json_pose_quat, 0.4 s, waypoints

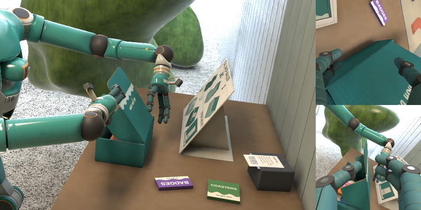R 510 -142 255, -1 100 1, 81 1 59, 24, tips 0 -21 145, 12 20 147, -12 20 147. L 643 49 133, 4 -67 -74, -39 -69 61, 94, tips 0 56 146, 12 -55 147, -12 -55 147. Base. Camera 752 -1354 728, -7 93 -37, 99 12 10
{"right": {"position": [0.510, -0.142, 0.255], "rotation": [0.326, -0.316, -0.630, -0.630], "gripper": 0.024, "thumb": [0.000, -0.021, 0.145], "index": [0.012, 0.020, 0.147], "middle": [-0.012, 0.020, 0.147]}, "left": {"position": [0.643, 0.049, 0.133], "rotation": [0.351, 0.914, -0.181, 0.091], "gripper": 0.094, "thumb": [0.000, 0.056, 0.146], "index": [0.012, -0.055, 0.147], "middle": [-0.012, -0.055, 0.147]}, "base": [0.000, 0.000, 0.000]}

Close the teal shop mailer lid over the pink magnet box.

{"right": {"rotation": [0.326, -0.317, -0.630, -0.630]}, "left": {"position": [0.643, 0.032, 0.128], "rotation": [0.372, 0.899, -0.212, 0.087], "gripper": 0.095, "thumb": [0.000, 0.056, 0.145], "index": [0.012, -0.054, 0.147], "middle": [-0.012, -0.056, 0.147]}}
